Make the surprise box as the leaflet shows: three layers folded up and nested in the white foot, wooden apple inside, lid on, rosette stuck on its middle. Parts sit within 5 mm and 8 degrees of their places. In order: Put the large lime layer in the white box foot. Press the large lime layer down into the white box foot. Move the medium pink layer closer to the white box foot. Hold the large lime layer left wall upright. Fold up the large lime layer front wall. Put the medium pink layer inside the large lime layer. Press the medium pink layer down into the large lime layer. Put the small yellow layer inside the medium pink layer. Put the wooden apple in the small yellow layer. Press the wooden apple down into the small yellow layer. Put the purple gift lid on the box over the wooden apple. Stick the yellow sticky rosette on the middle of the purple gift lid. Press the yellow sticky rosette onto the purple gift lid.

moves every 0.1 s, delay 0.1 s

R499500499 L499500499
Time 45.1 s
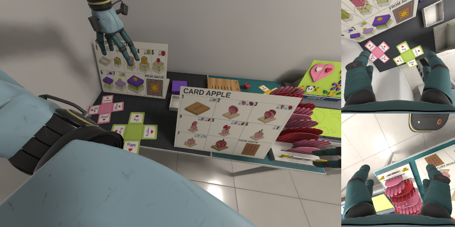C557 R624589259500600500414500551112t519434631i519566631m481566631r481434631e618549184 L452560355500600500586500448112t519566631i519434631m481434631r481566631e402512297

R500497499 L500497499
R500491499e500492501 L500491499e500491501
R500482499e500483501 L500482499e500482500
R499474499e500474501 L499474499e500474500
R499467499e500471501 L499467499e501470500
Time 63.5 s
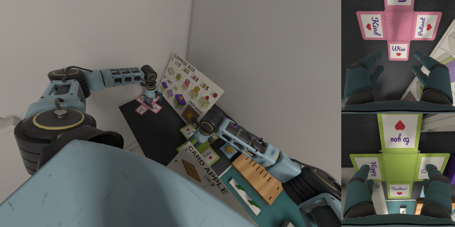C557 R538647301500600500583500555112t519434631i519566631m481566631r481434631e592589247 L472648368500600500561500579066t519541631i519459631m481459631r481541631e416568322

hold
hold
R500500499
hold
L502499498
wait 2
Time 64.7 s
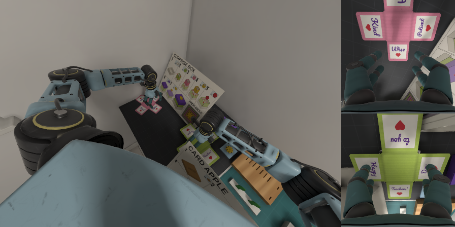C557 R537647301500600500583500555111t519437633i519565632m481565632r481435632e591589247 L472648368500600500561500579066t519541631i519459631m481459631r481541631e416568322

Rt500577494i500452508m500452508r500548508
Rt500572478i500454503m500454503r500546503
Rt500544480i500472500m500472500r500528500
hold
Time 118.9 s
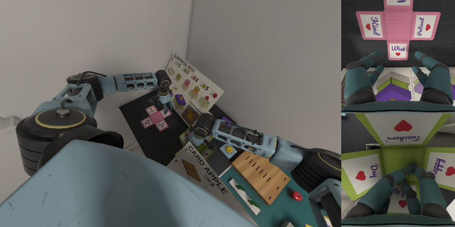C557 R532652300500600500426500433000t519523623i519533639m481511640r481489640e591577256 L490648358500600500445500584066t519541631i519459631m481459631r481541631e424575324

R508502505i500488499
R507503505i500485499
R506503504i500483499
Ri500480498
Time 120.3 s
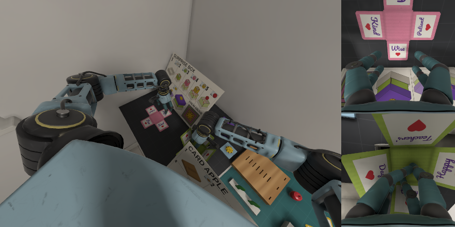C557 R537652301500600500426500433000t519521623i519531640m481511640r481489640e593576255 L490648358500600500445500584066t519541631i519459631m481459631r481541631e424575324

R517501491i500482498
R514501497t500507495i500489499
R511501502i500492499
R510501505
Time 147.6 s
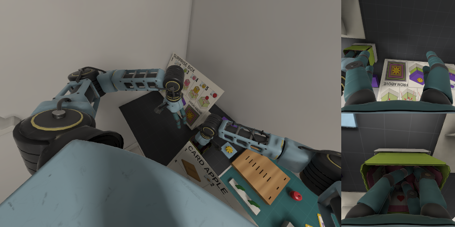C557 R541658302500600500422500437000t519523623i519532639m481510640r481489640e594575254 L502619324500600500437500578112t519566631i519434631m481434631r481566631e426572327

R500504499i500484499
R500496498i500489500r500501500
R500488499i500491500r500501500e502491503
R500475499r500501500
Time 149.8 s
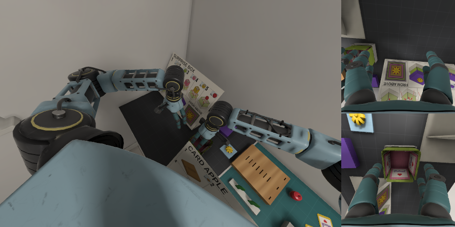C557 R541636302500600500422500437102t519447637i519566632m481558634r481442635e599565254 L502619324500600500437500578112t519566631i519434631m481434631r481566631e426572327

Rt500494498i500500499
R502499497t500504499i500493500m500495500r500505500 L498500501
R512499491500502500500t500512500i500486500m500488500r500512500 L491500511
R524499483500504500500t500511499m500488500 L483499522
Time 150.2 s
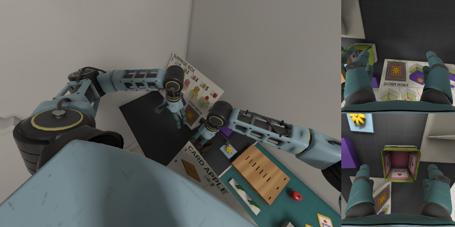C557 R541636302500600500422500437112t519433632i519568630m481565631r481435631e599565254 L502619324500600500437500578112t519566631i519434631m481434631r481566631e426572327

R538500473500507500500t500507499i500489500m500489500r500510500 L478499529
R549500465500509500500t500508499i500488500m500489499r500510499e535491457 L478499530
R555499460500511499500t500509499i500488500m500489499r500511499 L485499521
R558499458500512500500t500510500i500488500m500489500r500511500 L492499511
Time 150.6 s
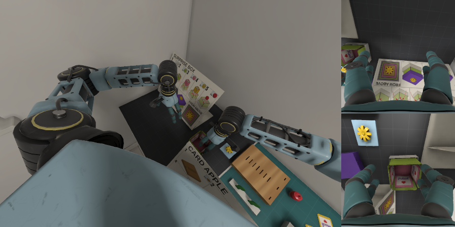C557 R549636296500600500419500441093t519445632i519554631m481552631r481447632e607564245 L497619331500600500437500578112t519566631i519434631m481434631r481566631e420569325

R559498457499513500500t500511500i500487500m500487500r500512500
R560498457499514500500t500512500i500488500m500494500r500511500 L499499500
R559498457499515499500t500510500i500495500m500495500r500505500
R559498458499515499500t500505500i500495500m500496500r500504500
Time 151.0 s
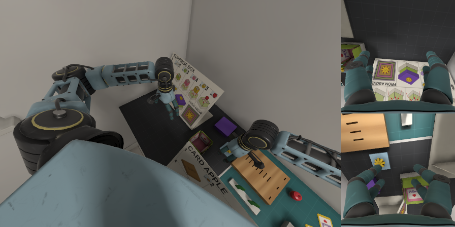C557 R570635282499600501411500454061t519461631i519538631m481537631r481462631e618560225 L494619336500600500437500578112t519566631i519434631m481434631r481566631e418568324

R559499458499516499500r500503500
R559499458499516500500t500504499i500491499m500491499r500509499
R559499458499517500500t500503500i500497500m500497500r500503500
R558499458500517500500t500501500i500501500m500501500r500499500
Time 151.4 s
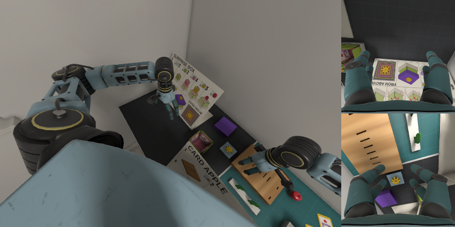C557 R589635269500600500404500470050t519466631i519532631m481533631r481468631e621557203 L494619336500600500437500578112t519566631i519434631m481434631r481566631e418568324

R558500457500517499500t500499500m500503500
R558503457500517499500m500502500r500498500
R558506458499516499500
R558509459499516499500
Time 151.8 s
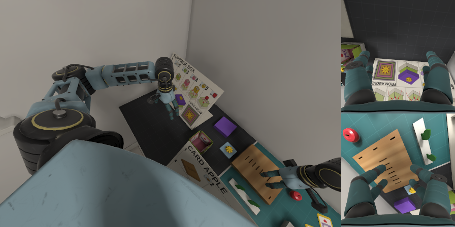C557 R605635257499600501401499487049t519467631i519532631m481533631r481468631e617554183 L494619336500600500437500578112t519566631i519434631m481434631r481566631e418568324

R557511459499516499500
R557512459500516499500
R557513459500516499500
R557513459500515499500
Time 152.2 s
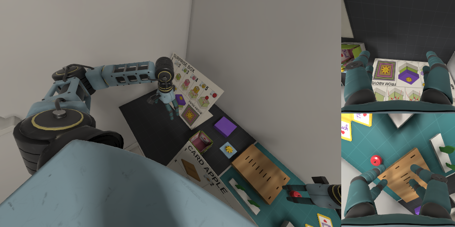C557 R627639243499600500400499507050t519467631i519533631m481533631r481467631e613552174 L494619336500600500437500578112t519566631i519434631m481434631r481566631e418568325

R557513459500514499500
R557513459499513499500
R556513460499512499500
R554513462500511499500
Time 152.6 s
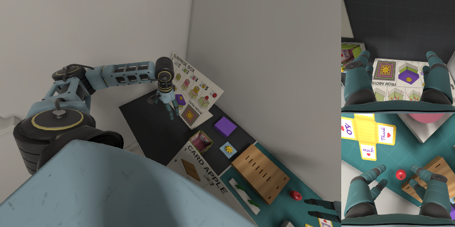C557 R646643230499600500403499523050t519467631i519533631m481533631r481467631e612551171 L494619336500600500437500578112t519566631i519434631m481434631r481566631e418568325

R546511466500509499500
R536508474500507499500
R522504483
hold
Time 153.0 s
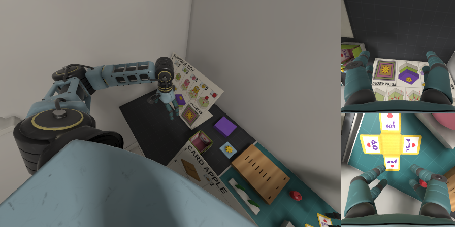C557 R662647218499600500406499534050t519467631i519533631m481533631r481467631e613553174 L494619336500600500437500578112t519566631i519434631m481434631r481566631e418568325

R503500498
hold
hold
hold
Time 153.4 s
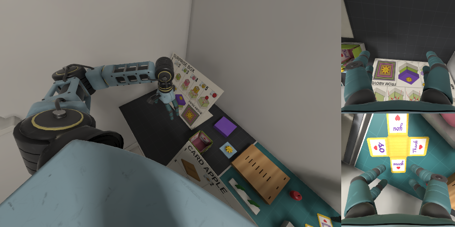C557 R665648216500600500406500535050t519467631i519533631m481533631r481467631e613553175 L494619336500600500437500578112t519566631i519434631m481434631r481566631e418568325

hold
hold
R498499500 L498500500
hold
R498499500
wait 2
R498510501
R498521502
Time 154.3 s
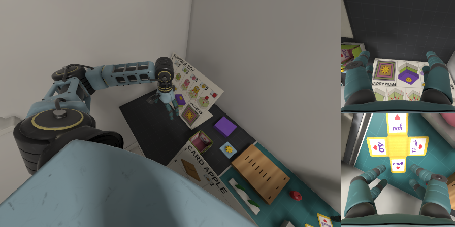C557 R664648216500600500406500535050t519467631i519533631m481533631r481467631e613553175 L494619336500600500437500578112t519566631i519434631m481434631r481566631e418568325

R498528503
R499529502
R499525502
R499520501
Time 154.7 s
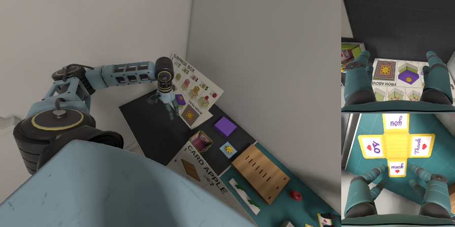C557 R664657217499600500406499535050t519467631i519533631m481533631r481467631e615556179 L494619336500600500437500578112t519566631i519434631m481434631r481566631e418568325

R498516500
R499513500
R499509499
hold
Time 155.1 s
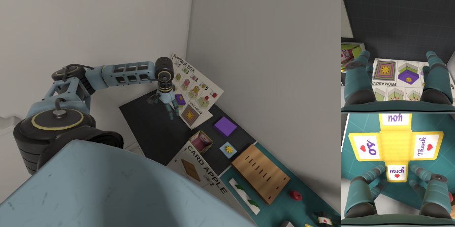C557 R664662218500600500406500535050t519467631i519533631m481533631r481467631e616558182 L494619336500600500437500578112t519566631i519434631m481434631r481566631e418568325

hold
Rt500512500i500488500m500488500r500512500
hold
Rt500511500i500489500m500489500r500511500
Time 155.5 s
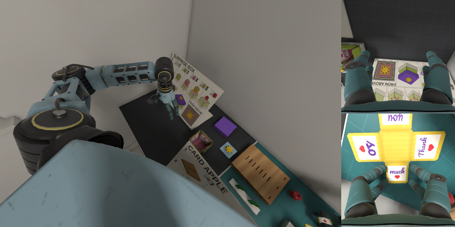C557 R665663218500600500407500535046t519469631i519531631m481531631r481469631e617559183 L494619336500600500437500578112t519566631i519434631m481434631r481566631e419568325

Rt500503499i500495499m500495499r500505499
Rt500506499i500491498m500491498r500508498
Rt500506498i500490497m500490497r500509497
R499497500
R500489501
R501474502500498500500
